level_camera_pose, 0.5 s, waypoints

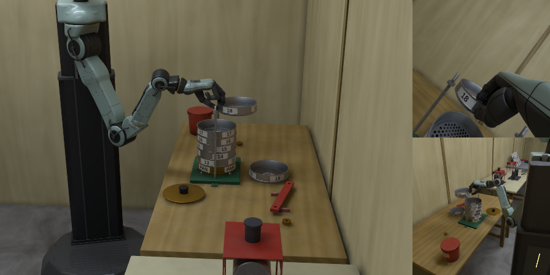R 49 688 2228, 58 81 6, 81 -58 7, 2, tips 19 43 148, 31 64 150, 8 66 149, -13 52 67. Base. Camera 985, 0 35 94, 100 0 0
R512672807558581506581442507002t500500500i500500500m500500500r500500500 B500500500

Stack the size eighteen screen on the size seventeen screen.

R492679803558581506581442508000t504518494i498492497m499492496
